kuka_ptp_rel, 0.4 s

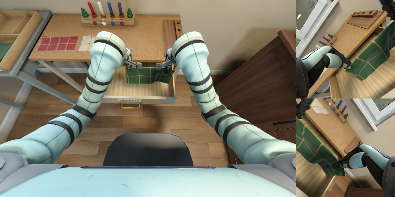R joints 46 14 -22 125 73 -154 101, 487 -90 875, 1 0 -100, 100 6 1, 0, tips 13 34 106, 18 42 106, 3 39 106. L joints 46 13 -22 124 72 -155 101, 488 85 875, 0 0 -100, -100 5 0, 0, tips 12 -34 106, 18 -43 106, 3 -42 106. Torso joints 169. Base. Head 0 55. Camera 175 -1 1258, 37 0 -93, 0 -100 0

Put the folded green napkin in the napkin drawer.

R: PTP_REL {A1 -5.11, A2 1.69, A3 -3.87, A4 4.22, A5 -4.47, A6 3.60, A7 -0.35}
L: PTP_REL {A1 -4.11, A2 3.54, A3 -5.38, A4 3.65, A5 -4.16, A6 5.37, A7 0.79}
L: GRIP(0.4)
SET_torso({t1 0.9})
